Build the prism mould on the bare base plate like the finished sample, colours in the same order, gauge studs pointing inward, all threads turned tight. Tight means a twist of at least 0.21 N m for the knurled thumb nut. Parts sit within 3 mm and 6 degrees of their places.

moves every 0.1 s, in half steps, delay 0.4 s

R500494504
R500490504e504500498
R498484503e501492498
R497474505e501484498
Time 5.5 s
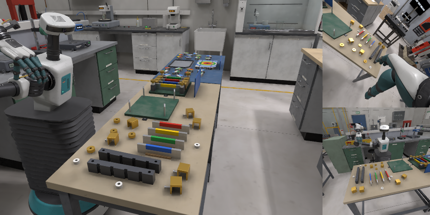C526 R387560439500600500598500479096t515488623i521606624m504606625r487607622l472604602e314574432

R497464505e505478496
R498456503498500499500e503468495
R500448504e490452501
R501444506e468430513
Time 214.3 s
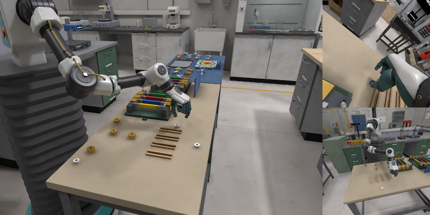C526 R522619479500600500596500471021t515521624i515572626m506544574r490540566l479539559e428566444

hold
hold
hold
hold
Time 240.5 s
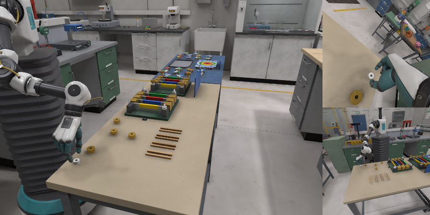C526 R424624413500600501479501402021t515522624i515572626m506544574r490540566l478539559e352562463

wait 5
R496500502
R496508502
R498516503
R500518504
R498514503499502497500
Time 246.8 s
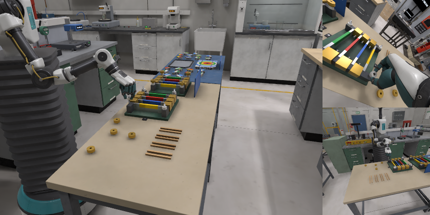C526 R460608509501600500595499470008t515530624i515562625m507545565r490542558l478541552e359583511

R497504501
R497512501
R497522501
R499524502500500500500
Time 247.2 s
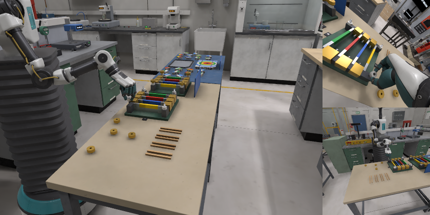C526 R460610509501600500595499470008t515530624i515562625m507545565r490542558l478541552e359583511

R499520502
R499510502
R498502503500500500500
hold
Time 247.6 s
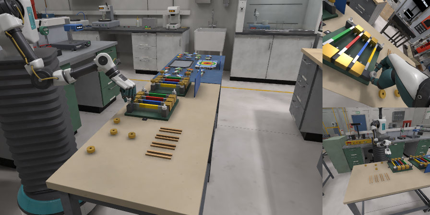C526 R459613509501600500595499470008t515530624i515562625m507545565r490542558l478541552e358584511

hold
hold
hold
hold
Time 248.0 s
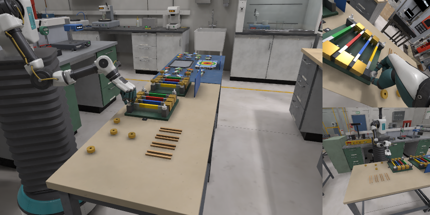C526 R460616509501600500596499470008t515530624i515562625m507545565r490542558l478541552e357584511

R497500501
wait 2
R499498502t502508498i501493498
Rt502509498i501491498m500500499r500501499
Rt502511497i502490497l500500499
Rt501505499i501495499
Rt499500500i500501500m500500501r500499500l500500501
Rt500497500i500502500r500499501l500500501
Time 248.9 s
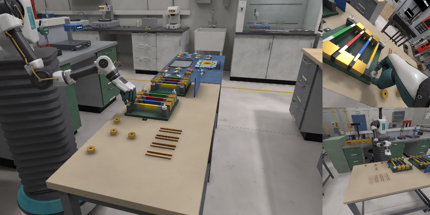C526 R459616509501600500596499470008t515531624i515562625m507545565r490542558l478541552e357584511

Rt500496500i500504500
R499494502t500494500i499506500m500500502r500500502l500500501
R499488502i499506500r500498503l501499504
R499476502m500498505r500497504l500500503
R497462501r500498504l501499505
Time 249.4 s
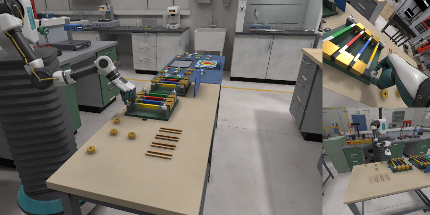C526 R459616509501600500596499470010t515529624i516563625m507545565r490542557l478541552e357584511

R497450501m500500502r500500502l501498503
R497446501m500500502r500500502l501499503
R499450502r500500502
R499462502m499500502
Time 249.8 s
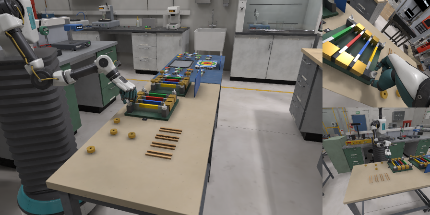C526 R460614509501600500596500470018t515524624i515570625m507544568r490540561l478540555e358584511

R499476502m499500502r500501501
Rm500500502r500501501
R497494501m500500502r500501501
Rm500501502
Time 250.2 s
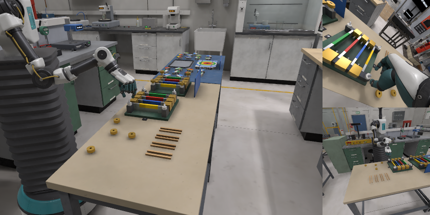C526 R459605509501600500595499470018t515523624i515570625m507543571r490539564l479539559e360583511

hold
hold
Rt500496501i500505501m500500504r500500501
Rt500486502i502516502m499502519r500499514l501498505
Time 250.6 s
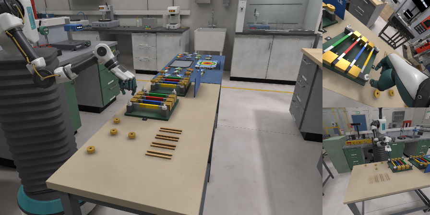C526 R460602509501600500596499470018t515523624i515570625m506543573r490540565l479539559e361582510

Rt500474501i503525501m498522542r498511539l501500525
Rt500471498i503527498m497555545r497539553l497523545
Rt501479496i505518496m499553528r496564538l491558538
Rm500535507r500548515l493558517
Rt500496499i502504499m501517499r501524500l496540496
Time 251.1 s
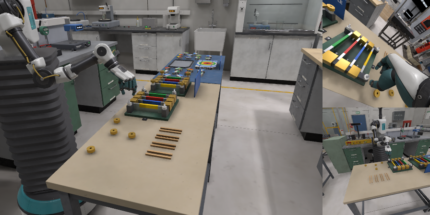C526 R459602509501600500596499470027t515518626i515578627m506543581r490539570l479539561e361582510

Rr501512498l500516494
Rm500505500r500508499l500507496
Rt500503501i500494501m500496500r500498499l501500500
R495498492500504500500t500511501i500488501m500488500r500489500l501491505
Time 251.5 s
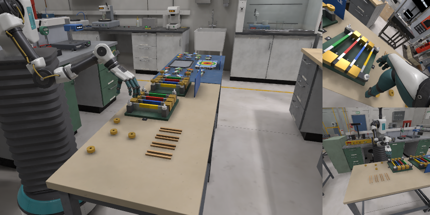C526 R459602509501600500596499470096t515489623i521604624m504598626r487595623l472588609e361582510

R490502478500508500500i500486501m500488500r500489500l500489505
R482508453500518500500t500512500i500487500m500488500r500488500l500489504
R473512429500528500500t500511500i500488500m500488500r500489500l500488502
R466516406500536500500t500513500i500488500m500488500r500489500l500489500
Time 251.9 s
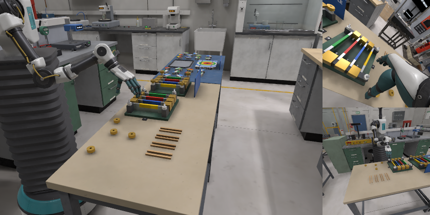C526 R459602509501600500596499470096t515489623i521604625m504605625r488605622l472602604e361582510

R461518389500542500500t500513500i500489500m500488500r500488500
R458522382500544500500t500510500i500495500m500495500r500495500l499499499
R458522382499546502500t500503500i500497500m500495500r500495500l499499500
R459522380499546502500t500503500
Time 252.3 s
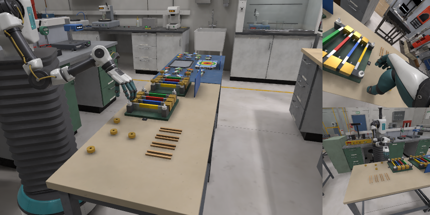C526 R456604500500600500591500459069t515504624i521586625m504588625r488588622l473586610e358582503

R461520381498546499500i500497500m500498500l500499500
R459522380498546499500t500501500i500499500
R458522382500546500500t500501500
R458524385499546502500
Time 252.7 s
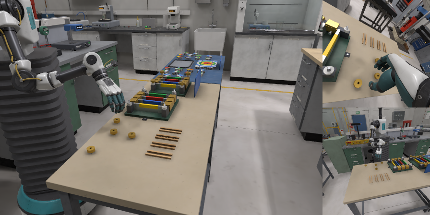C526 R448609476500600501575500434046t515516624i521577625m504578625r488579622l472579609e351579485

R463524390499542502500
R469524410500536500500
R477524431500528500500
R485520460497516501500
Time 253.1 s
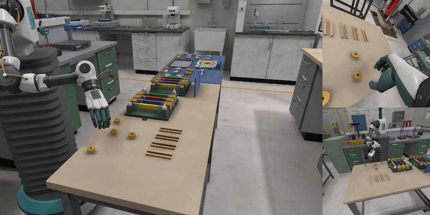C526 R440614452500600501550500413043t515518624i521575625m504576625r488577622l472578609e346571470

R493514481497508501500
R497506498
hold
hold
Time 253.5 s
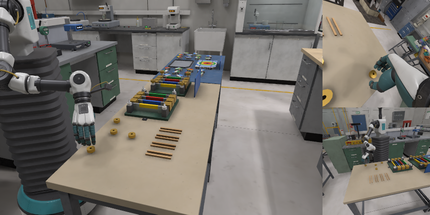C526 R434620432500600501526501403042t515518624i521575625m504576625r488576622l472578609e345565463

R499498502
hold
R501500503
R501504503
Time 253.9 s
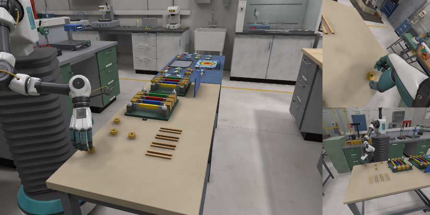C526 R433622429500600500522500402042t515518624i521575625m504576625r488576622l472578609e346566464

R501512503
R499520502
R499522502
R499518502
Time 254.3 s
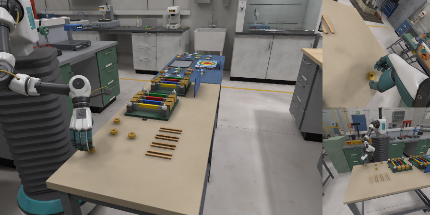C526 R433623429500600500522500403042t515518624i521575625m504576625r488576622l472578609e346566464

R500510504
R499502502
hold
R499496502
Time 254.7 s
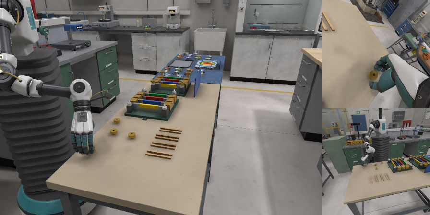C526 R433627429500600500522500403042t515518624i521575625m504576625r488576622l472578609e347568467

hold
hold
hold
Rt500509500i500490500m500490500r500490500l500490500
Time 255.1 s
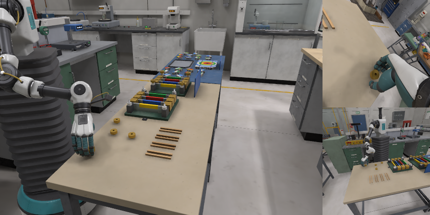C526 R433629429500600500522500403042t515518624i521575625m504576625r488576622l472578609e347569468

Rt500505500i500498500m500499500r500494500l500494500
Rt501517496i500491498m500496498r500494500l500494500
Rt500504500i500495500m500495500r500495500l500496500
Rt500497500i500499500m500496500
Rt500495501i500501500m500497501
Rt501508498i500496499m500499499r500497500l501497500
R499496502t502524493i500487497m500495498r499500500l501500500
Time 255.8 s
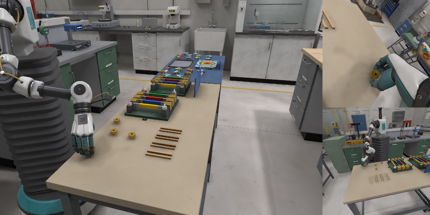C526 R433629430500600500522500403029t515526624i521569625m504572625r488570622l472571609e347569468

R501488503t504535486i499480494m500492497r500498500l500498500
R501478506500496500500t504533486i499479493m500491497
R504468517500484500500t504530488m500490497l500498500
R507462530500468500500t504527490i499479493m500491497
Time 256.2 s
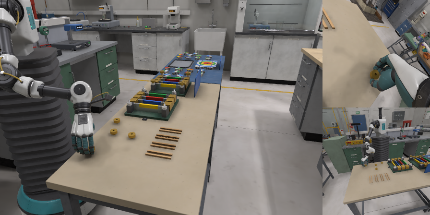C526 R433629430500600500522500403027t515525624i521568625m504567625r488564622l472567609e347569468

R515460552500448500500t503523492i499482495m500492497
R520462566500432500500t503519494i499485496m501494498
R523466578500420500500t502515495i499487496m501495498
R524470583500416500500t502513496i499488497m501496499
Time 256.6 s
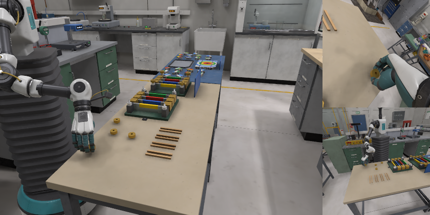C526 R433626431500600500526500404022t515531623i521568626m504567625r488563622l472565609e346568466

R527474582502416501500t502511497i500490497
R526476580502420501500i500489497m500497499
R525476574501424498500
R522478568501430498500t502514496i499489497m500497499
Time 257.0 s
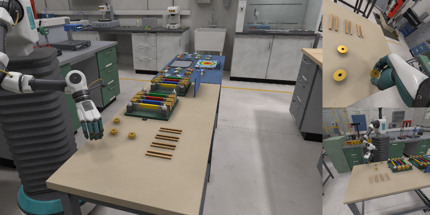C526 R437619443500600500565500424023t515530624i521568626m504567625r488563622l472564609e339563459

R520480562501436498500t502515496i499488497
R520480559501440498500t502516496i499487497m500495499r500499500l500499500
R518480558500442500500
R517480555502442501500
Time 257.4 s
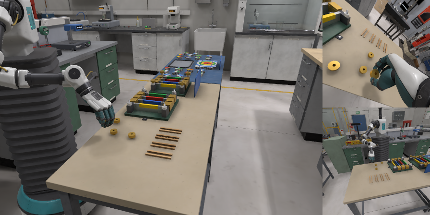C526 R442614459500600499596500471023t515529624i522568625m504566625r488563622l472564609e338558455

R517482555502444501500t502515496i499489497m501497499
R516482554500444500500t501513497i499490498
R516482557500442500500t501511497i499491498m500498499
R516482557500442500500t501510498m500498499
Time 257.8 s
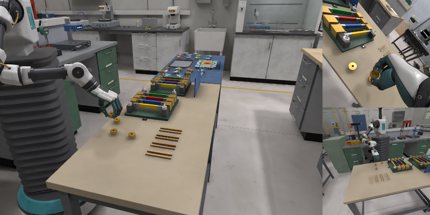C526 R446611470500600500599500515023t515529624i521567626m504566625r488562622l472564609e342558455

R519480561500438500500t501508498i499492498
R519480564500436500500t501507498
R520482566500432500500i500493498m500499499
R520486566500432500500m500499500
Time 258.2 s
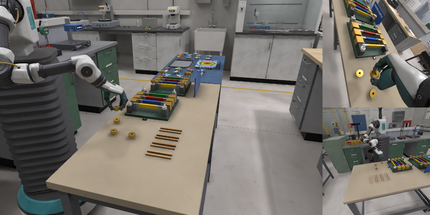C526 R450608481500600500586500552023t515528624i521568626m504566625r488562622l472563609e350560460

R521490565500432500500t501509498i500492498
R519492564501434498500t502512497i499491498m500498500
R512500552499446497500t502513497i499490497
R508506540498460499500m501497499r500499500l500499500
